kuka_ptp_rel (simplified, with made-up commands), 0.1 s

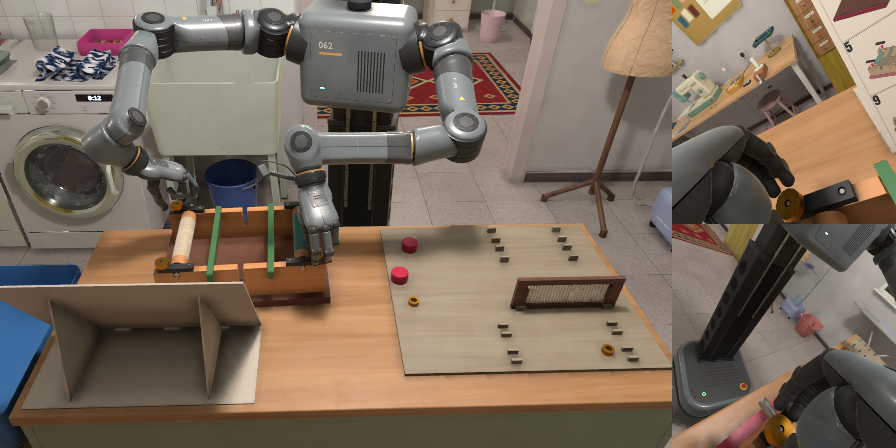R joints 71 78 -79 84 135 -91 -113, 497 -344 128, -2 4 -100, -63 78 5, 34, tips 17 21 124, 26 72 125, 6 72 125, -13 40 66. L joints 64 29 -70 97 32 -103 108, 602 16 127, 3 2 -100, -83 -56 -4, 33, tips 16 -22 123, 26 -72 125, 6 -72 124, -13 -40 66. Torso joints 706. Base. Camera 1439 228 839, -79 -16 -60, -21 98 1

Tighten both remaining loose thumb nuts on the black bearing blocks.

R: PTP_REL {A1 0.30, A2 -2.76, A3 0.14, A4 -0.79, A5 -3.75, A6 -4.69, A7 -6.80}
R: GRIP(34.2)
R: SET_ring({ring_x 0.2, ring_y -0.3, ring_z 1.2})
L: PTP_REL {A1 0.00, A2 0.02, A3 0.01, A4 0.05, A5 -0.01, A6 -0.03, A7 0.02}
L: GRIP(33.4)
